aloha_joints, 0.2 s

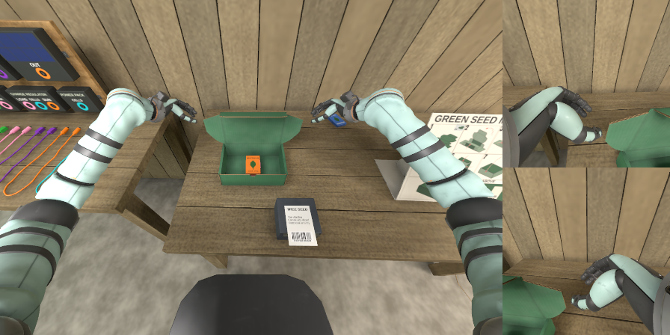R joints 49 53 -23 93 78 -62 80, 640 -216 205, 18 68 -71, 96 -26 0, 29, tips 12 18 104, 17 60 105, 4 60 105. L joints 48 47 -18 93 75 -68 80, 642 200 203, 18 -69 -71, -97 -26 0, 31, tips 13 -18 105, 18 -61 105, 3 -61 105. Torso joints 222. Base. Head 0 44. Camera 152 0 558, 60 0 -80, 0 -100 0
[0.841, 0.818, -0.317, 1.615, 1.307, -1.191, 1.399, 0.38, 0.013, -0.018, 0.105, 0.018, -0.061, 0.105, 0.003, -0.061, 0.105, 0.860, 0.933, -0.409, 1.617, 1.358, -1.088, 1.402, 0.37, 0.012, 0.018, 0.104, 0.017, 0.060, 0.105, 0.004, 0.060, 0.105, 0.222, 0.000, 0.000, 0.000, 0.001, 0.769]

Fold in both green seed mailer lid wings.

[0.840, 0.818, -0.317, 1.616, 1.305, -1.189, 1.398, 0.38, 0.013, -0.018, 0.105, 0.018, -0.061, 0.105, 0.003, -0.062, 0.106, 0.858, 0.930, -0.410, 1.618, 1.352, -1.086, 1.404, 0.37, 0.012, 0.018, 0.104, 0.017, 0.060, 0.105, 0.004, 0.060, 0.105, 0.222, 0.000, 0.000, 0.000, 0.001, 0.769]
